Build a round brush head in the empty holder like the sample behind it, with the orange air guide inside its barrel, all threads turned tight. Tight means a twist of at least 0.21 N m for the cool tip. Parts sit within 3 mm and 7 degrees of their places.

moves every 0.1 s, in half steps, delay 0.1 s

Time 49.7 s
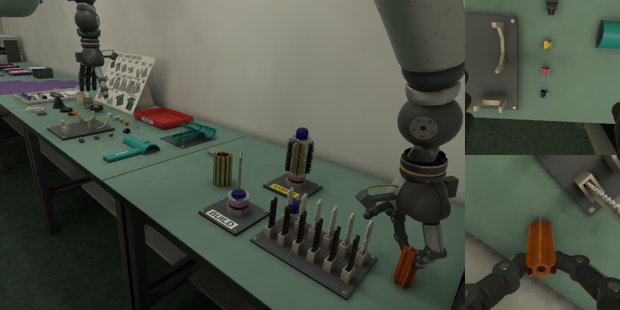C522 R583578355518598502488500599015t500481644i523598633m500514646r477598633e522458321 L381550529500600500571499430126t500576645i523426647m500426647r477426647e332422515

R498482499i500494505m500489496r500494505
R498460501i500493505r500493505
R496430501500498500500i500493505r500493504
R491404505500496500500r500493504e491458467
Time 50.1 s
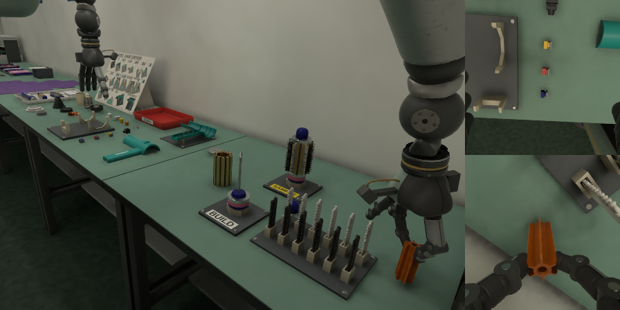C522 R583572355518598502488500599014t500482644i523592638m500514646r477592638e520455317 L381550529500600500571499430126t500576645i523426647m500426647r477426647e331422515

R477392515500496500500i500494503r500493504e488460464
R463390529498496501500r500493504
R442404543498494501500i500496502r500493504
R425422558500494500500i500494503r500494503
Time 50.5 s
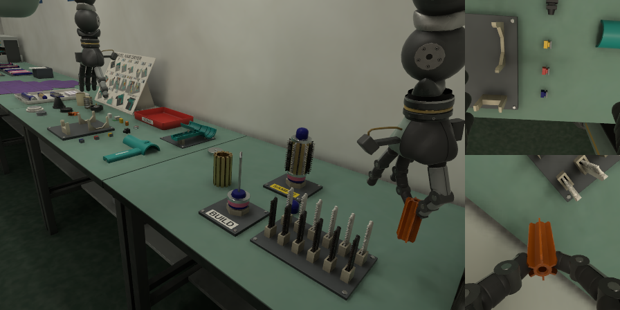C522 R575547361518598503484500599014t500482644i523585642m500514646r477582643e516448308 L381550529500600500571499430126t500576645i523426647m500426647r477426647e331422515

R411448569500494500500
R405468575
R401482578499496502500i500496502r500498501
R399486578499494502500
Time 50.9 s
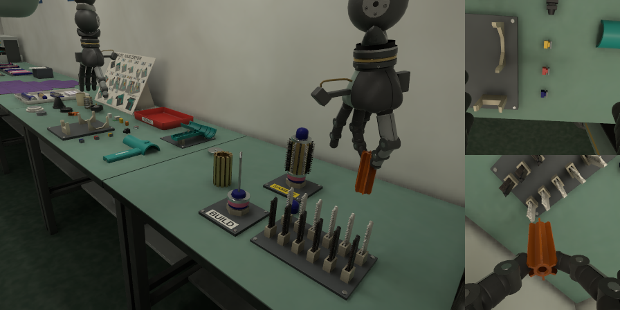C522 R555539377518598503480500598014t500482644i523580644m500514646r477579645e517446310 L381550529500600500571499430126t500576645i523426647m500426647r477426647e332422515

R401488576501494502500e524488549
R399488578e528486563
R403488577500496500500e530488570
R401490576500494500500e530486585
